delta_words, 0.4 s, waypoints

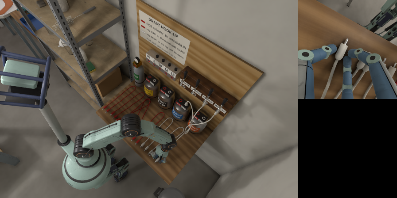R 59 1425 302, -32 92 -22, -67 -6 74, 19, tips 0 -33 146, 9 5 146, -8 5 146. Base. Camera 1444, 0 87 49, 100 0 0

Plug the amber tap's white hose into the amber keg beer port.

R right 0 close 19t500509500i494497501m504498500 B500500500
